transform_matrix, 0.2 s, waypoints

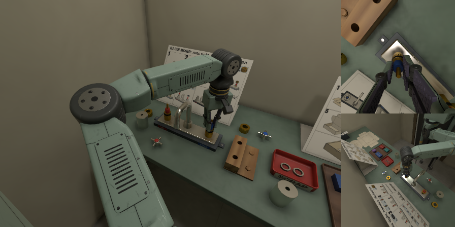R 700 145 93, 0 0 -100, -71 71 0, 19. Base. Head 31 40. Camera 229 44 524, 66 40 -64, 52 -86 0
matrix: -0.709 -0.706 0.000 0.700 -0.706 0.709 0.003 0.145 -0.002 0.002 -1.000 0.093; gripper: 0.019
base: 0.000 0.000 0.000
head: 0.544 0.691

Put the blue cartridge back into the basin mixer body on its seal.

matrix: -0.709 -0.706 -0.001 0.700 -0.706 0.709 0.002 0.145 -0.001 0.002 -1.000 0.092; gripper: 0.034
